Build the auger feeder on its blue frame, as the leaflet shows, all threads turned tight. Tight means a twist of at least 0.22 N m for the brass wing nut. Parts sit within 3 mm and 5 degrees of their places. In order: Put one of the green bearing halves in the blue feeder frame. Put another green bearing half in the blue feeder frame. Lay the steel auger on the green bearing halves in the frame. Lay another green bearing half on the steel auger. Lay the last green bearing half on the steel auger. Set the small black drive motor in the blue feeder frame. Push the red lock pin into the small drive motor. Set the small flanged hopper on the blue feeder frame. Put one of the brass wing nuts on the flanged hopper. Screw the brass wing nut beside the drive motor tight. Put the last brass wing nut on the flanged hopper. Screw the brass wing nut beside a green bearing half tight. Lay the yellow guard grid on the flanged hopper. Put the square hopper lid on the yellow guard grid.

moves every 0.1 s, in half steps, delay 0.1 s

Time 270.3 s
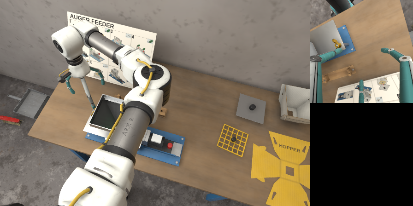C563 R437711367505599487463514592142t500424700i568539700m432539700e502623324

R521498451
R499498447t500497499
R476498453t500495499
R457498466t500493499
R446498486t500493499
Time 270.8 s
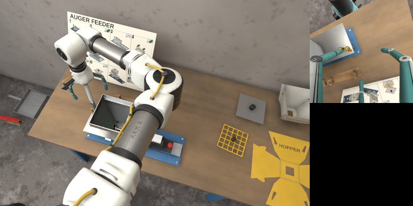C563 R440711359506599488462514592141t500426700i568539700m432539700e509623321

R444498506
R456498529t500498499
R472498542
R485498536t500503500
Rt500506501
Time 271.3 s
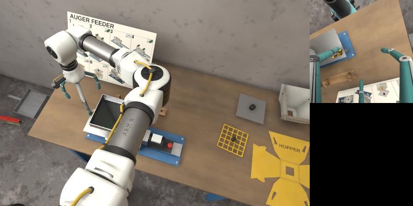C563 R432711362506599487462514591149t500415698i568539700m432539700e502624324

Rt500507502
Rt500507502
Rt500506501
Rt500505501
hold
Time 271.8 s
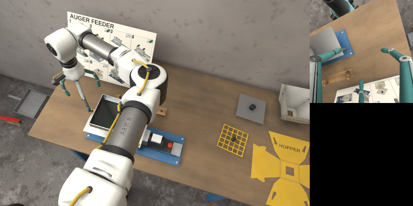C563 R431711364506599487463514592144t500422699i568539700m432539700e500624325

hold
hold
Rt500501500
R500498500
R509498508t500499500
